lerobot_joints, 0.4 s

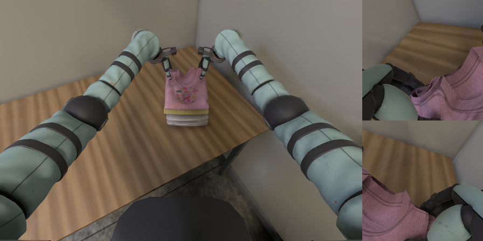R joints 66 15 -22 45 63 -81 51, 665 -84 130, -20 31 -93, 98 3 -20, 31, tips 12 18 104, 18 62 105, 3 61 105. L joints 67 11 -23 45 58 -81 58, 661 48 130, -18 -31 -93, -98 -2 20, 31, tips 12 -17 105, 18 -61 105, 3 -61 105. Torso joints 290. Base. Head 0 52. Camera 110 0 605, 55 0 -83, 0 -100 0
{"right_j1.pos": 65.9, "right_j2.pos": 15.1, "right_j3.pos": -22.3, "right_j4.pos": 45.2, "right_j5.pos": 63.3, "right_j6.pos": -80.7, "right_j7.pos": 50.8, "right_grip.pos": 39, "right_thumb_x.pos": 12.3, "right_thumb_y.pos": 17.6, "right_thumb_z.pos": 104.3, "right_index_x.pos": 17.9, "right_index_y.pos": 61.8, "right_index_z.pos": 105.5, "right_middle_x.pos": 3.3, "right_middle_y.pos": 61.4, "right_middle_z.pos": 105.2, "left_j1.pos": 66.9, "left_j2.pos": 11.0, "left_j3.pos": -22.7, "left_j4.pos": 45.0, "left_j5.pos": 58.2, "left_j6.pos": -80.9, "left_j7.pos": 57.8, "left_grip.pos": 39, "left_thumb_x.pos": 12.4, "left_thumb_y.pos": -17.5, "left_thumb_z.pos": 104.7, "left_index_x.pos": 18.1, "left_index_y.pos": -61.1, "left_index_z.pos": 105.3, "left_middle_x.pos": 3.4, "left_middle_y.pos": -61.2, "left_middle_z.pos": 105.3, "t1.pos": 289.8, "forward.pos": 0.0, "left.pos": 0.0, "turn_left.pos": 0.0, "pan.pos": 0.0, "tilt.pos": 51.9}

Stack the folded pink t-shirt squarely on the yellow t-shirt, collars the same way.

{"right_j1.pos": 64.0, "right_j2.pos": 15.8, "right_j3.pos": -23.3, "right_j4.pos": 48.2, "right_j5.pos": 59.2, "right_j6.pos": -74.2, "right_j7.pos": 49.1, "right_grip.pos": 52, "right_thumb_x.pos": 12.2, "right_thumb_y.pos": 11.0, "right_thumb_z.pos": 104.3, "right_index_x.pos": 18.0, "right_index_y.pos": 67.7, "right_index_z.pos": 105.5, "right_middle_x.pos": 3.3, "right_middle_y.pos": 68.1, "right_middle_z.pos": 105.3, "left_j1.pos": 65.1, "left_j2.pos": 11.8, "left_j3.pos": -24.2, "left_j4.pos": 48.0, "left_j5.pos": 53.8, "left_j6.pos": -74.7, "left_j7.pos": 56.7, "left_grip.pos": 51, "left_thumb_x.pos": 12.3, "left_thumb_y.pos": -11.4, "left_thumb_z.pos": 104.7, "left_index_x.pos": 18.1, "left_index_y.pos": -67.4, "left_index_z.pos": 105.4, "left_middle_x.pos": 3.4, "left_middle_y.pos": -67.6, "left_middle_z.pos": 105.3, "t1.pos": 289.8, "forward.pos": 0.1, "left.pos": -0.1, "turn_left.pos": 0.0, "pan.pos": -0.1, "tilt.pos": 51.9}
